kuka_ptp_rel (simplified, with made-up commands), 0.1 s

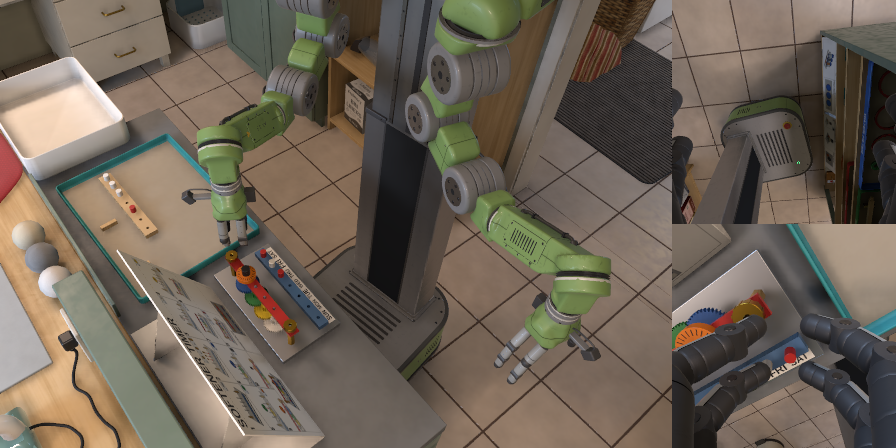R joints -20 -26 86 52 121 147 -89, 446 -65 122, 0 1 -100, -65 -76 -1, 21, tips 18 -18 147, 18 19 146, -18 18 147, -18 -18 147. L joints 65 -23 83 53 118 151 -144, 246 555 125, 0 0 -100, 96 -29 0, 126, tips 18 74 147, 18 -74 147, -18 -74 147, -18 74 147. Torso joints 788. Base. Camera 905 618 1135, -48 -42 -77, -68 73 2

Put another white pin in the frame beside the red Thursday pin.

R: PTP_REL {A1 4.26, A2 0.58, A3 0.85, A4 -1.59, A5 0.29, A6 -0.36, A7 -3.98}
R: GRIP(21.2)
